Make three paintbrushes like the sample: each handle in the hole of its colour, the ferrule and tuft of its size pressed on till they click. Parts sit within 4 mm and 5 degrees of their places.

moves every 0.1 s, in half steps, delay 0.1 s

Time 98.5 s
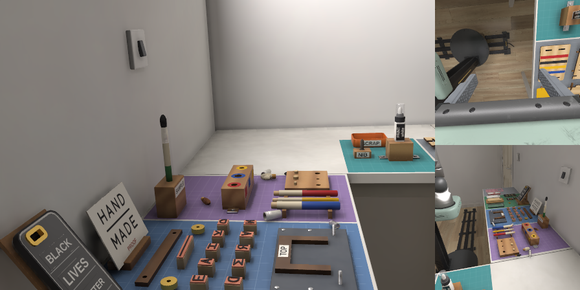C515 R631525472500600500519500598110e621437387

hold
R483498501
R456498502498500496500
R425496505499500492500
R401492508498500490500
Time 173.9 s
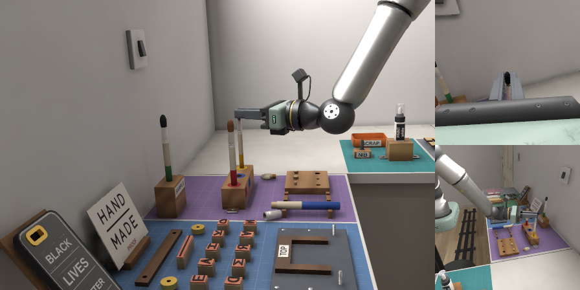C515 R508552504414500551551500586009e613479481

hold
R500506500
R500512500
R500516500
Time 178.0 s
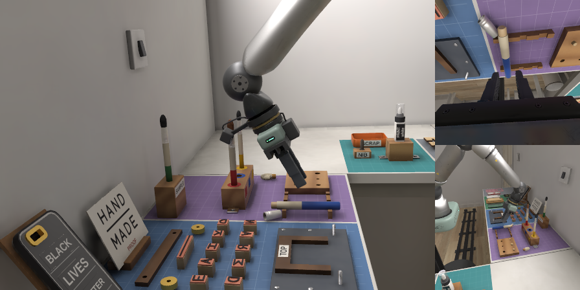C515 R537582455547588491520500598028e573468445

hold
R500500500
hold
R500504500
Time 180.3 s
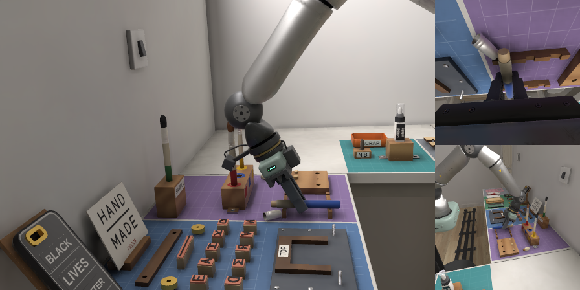C515 R537592456545589490520500598015e571472447

R478422523510504535500
R468422535511508549500
R461428543513510556500e588430483
R459434546516512558500e582442480
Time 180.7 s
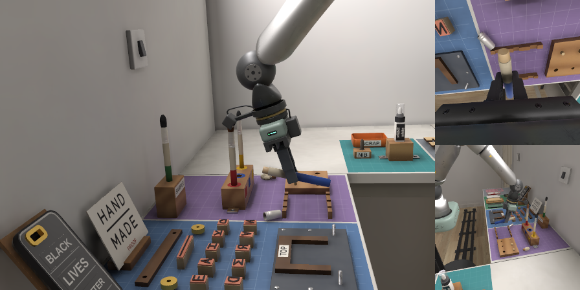C515 R531576462517599497525499597015e587456442

R456442549519512558500e570452476
R454446548519512558500
R453452549522514558500
R452460551522514558500
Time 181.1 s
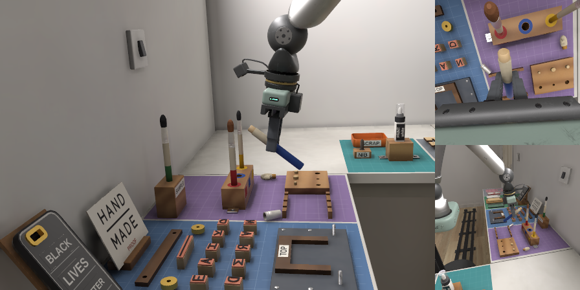C515 R521563473474596511535498594015e600447437

R451470552523514556500
R452480551525516555500
R451494545525516555500
R455508544524514552500
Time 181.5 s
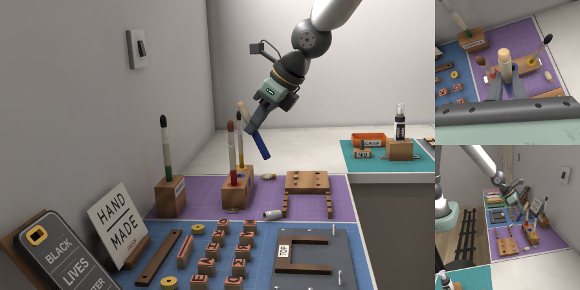C515 R511557484440573532546499589015e597447435

R463530537522512542500
R474546525517510530500
R485542511510506516500
R497528503
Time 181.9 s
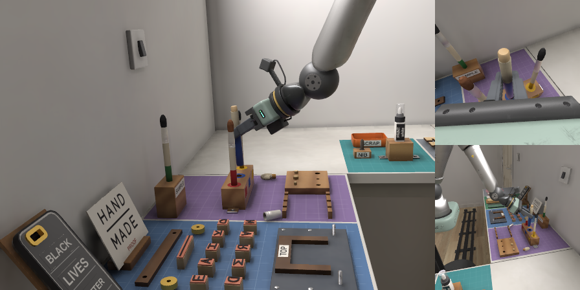C515 R504564491426549546553501585015e584457440

R501514498
hold
hold
hold
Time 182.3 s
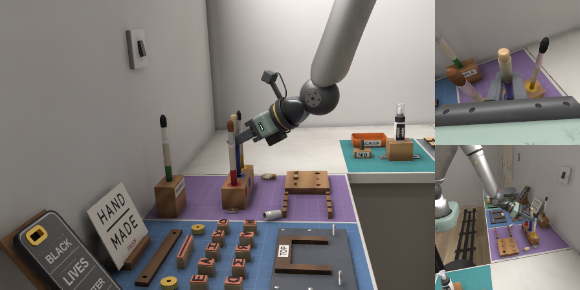C515 R504566491425547547554500584015e583458441

R500504500
R501506498
R501508498503500500500
R501510498
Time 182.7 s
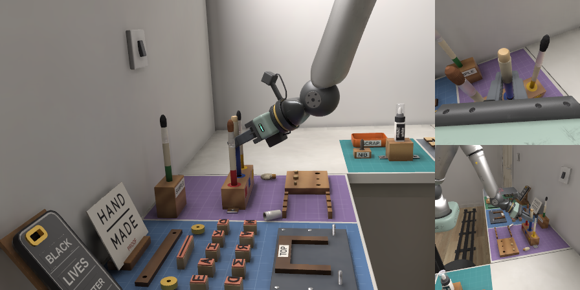C515 R504567491425547547553500585015e582459441

R500512500500500500500
R500512500
R500510500
R500510500
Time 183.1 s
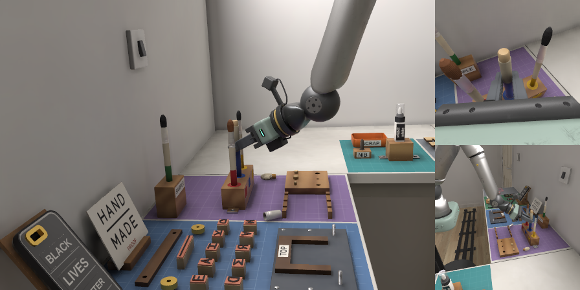C515 R504570490426547547553500585015e581460442

R500512500
R500512500
R500510500
R500510500
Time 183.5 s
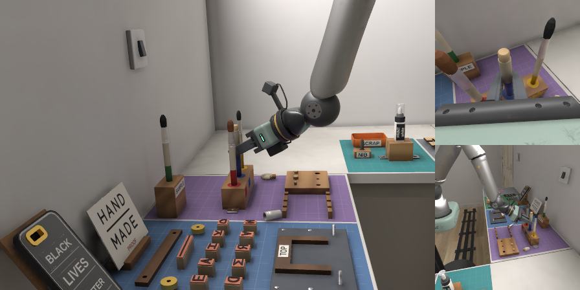C515 R504572490425547547553500585015e579462444

R500512500
R500512500
R500512500
R500510500
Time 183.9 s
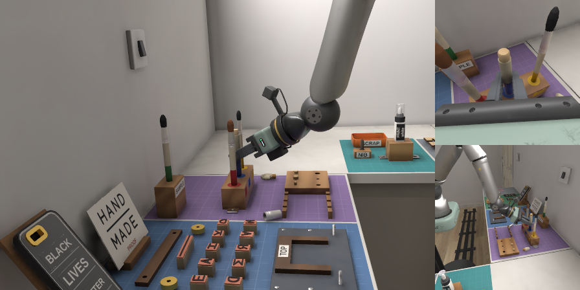C515 R504575490425547547553500585015e578464445

R500510500
R500512500
R500512500
R500508500
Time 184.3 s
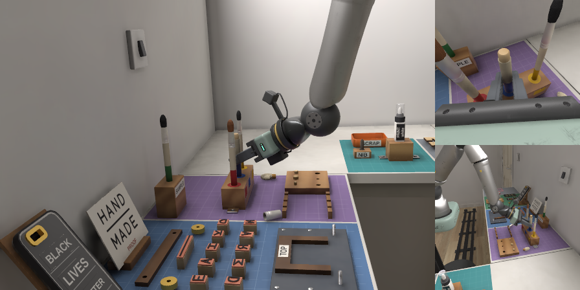C515 R504577490425547547553500585015e577465446

hold
hold
R500502500500500500517
hold
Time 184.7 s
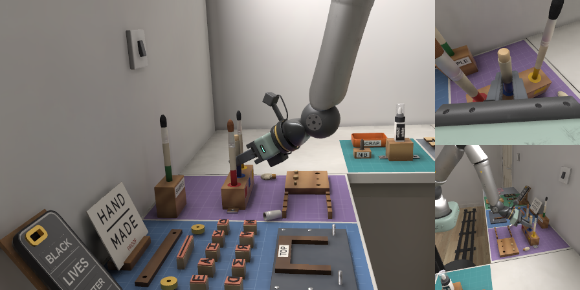C515 R504578490425547547553500585032e576466446

hold
hold
hold
hold
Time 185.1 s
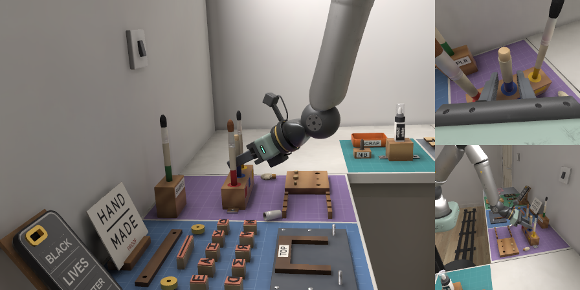C515 R504578490425547547553500585032e576466446

hold
hold
hold
hold
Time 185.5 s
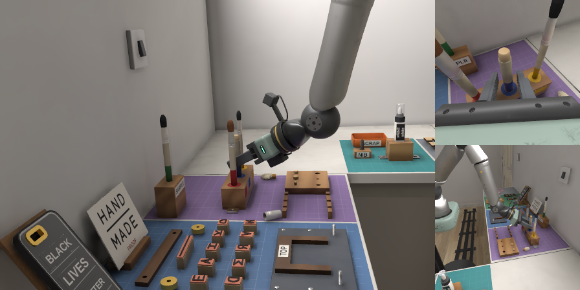C515 R504578490425547547553500585032e576466446

hold
R510492495
R520482488498500499500
R533470476492498488500
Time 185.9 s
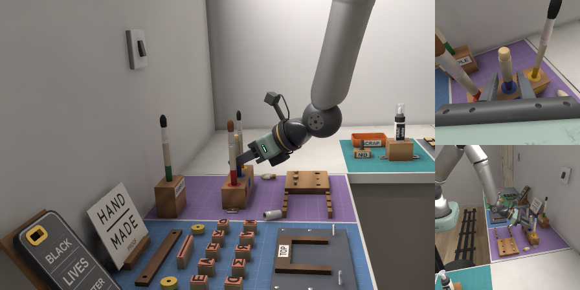C515 R506576489426547547553500585032e578464445

R544464466481498476500
R542462465474502465500
R533470467469506459500
R524474465465514458500
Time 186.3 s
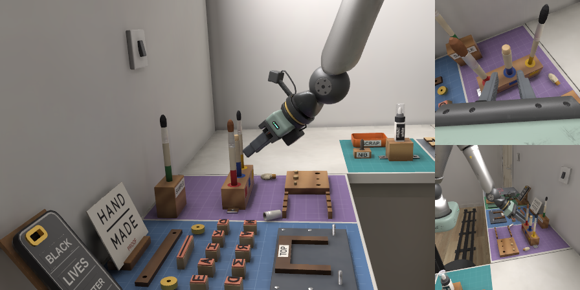C515 R515568482440571537555502584032e591450434

R520474467464524459500
R514476465466532466500
R508480465468542473500
R507482467473550480500
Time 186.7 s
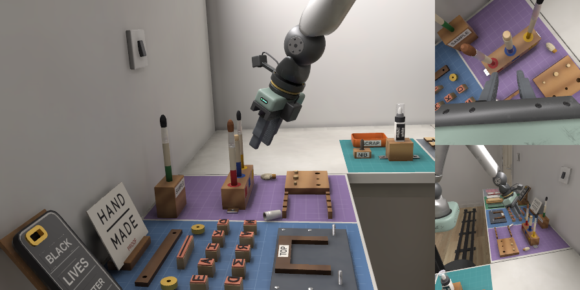C515 R519563475468591526574506567032e589447420

R506486468477554483500
R505490473479558488500
R504494477481560492500
R504496477485562496500
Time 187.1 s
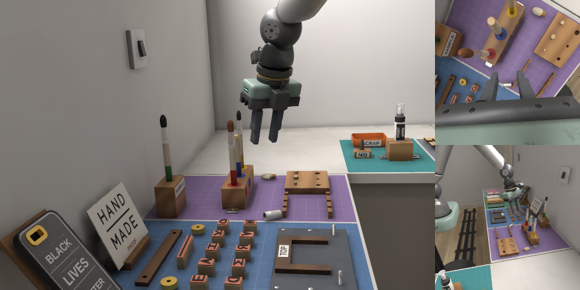C515 R520561468488597520596507528032e583449411

R502498476488562498500
R501502477488562498500
R501504480490562499500
R501508480492562501500
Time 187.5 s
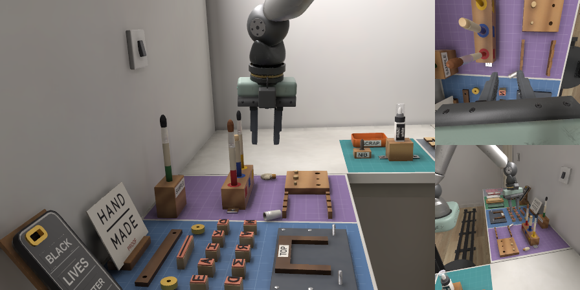C515 R520561463497599515598506480032e578451406

R501510480492562501500
R501512483492564501500
R500514484493562502500
R501516483496562502500
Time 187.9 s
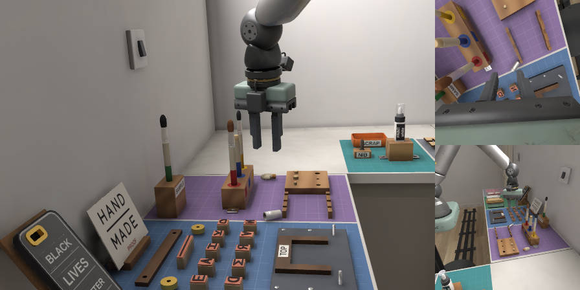C515 R521563459502600509577504436032e574454403

R499520483496562502500
R500524484495564503500
R500528484495564503500
R502536486495562503500
